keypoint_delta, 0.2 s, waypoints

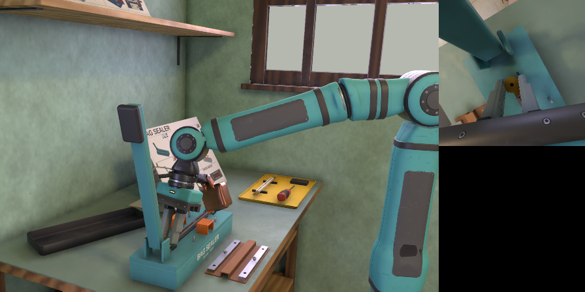R -106 416 907, -19 95 -24, -78 0 63, 22. Camera 1305, 1 21 98, 100 -3 0

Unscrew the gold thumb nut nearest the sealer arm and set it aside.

R481501508521499509547499462
